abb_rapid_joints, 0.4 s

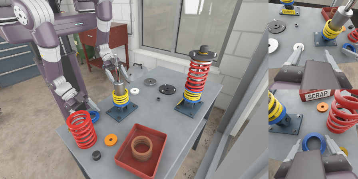R joints -16 65 77 56 0 -62 0, 371 -100 20, 67 19 -72, 28 -96 0, 80. L joints -11 47 84 78 0 -78 0, 335 135 101, 73 -14 -66, -20 -98 -1, 74. Torso joints 823. Base. Camera 838 -279 479, -57 59 -57, 74 67 -4
T_ROB_R: MoveAbsJ [-16.1,64.5,77.3,55.7,0.0,-61.8,-0.3], vmax, fine, tool0;
T_ROB_R: g_MoveTo 79.9;
T_ROB_L: MoveAbsJ [-11.3,47.4,83.7,78.1,0.2,-77.6,-0.3], vmax, fine, tool0;
T_ROB_L: g_MoveTo 74.0;
Set_torso [823.2];
Set_base [0.0,0.0,0.0];

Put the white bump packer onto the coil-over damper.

T_ROB_R: MoveAbsJ [-16.2,54.0,80.5,63.7,0.1,-62.5,-0.3], vmax, fine, tool0;
T_ROB_R: g_MoveTo 69.8;
T_ROB_L: MoveAbsJ [0.7,58.5,82.0,69.1,0.6,-74.8,-0.2], vmax, fine, tool0;
Set_base [0.1,0.0,0.0];
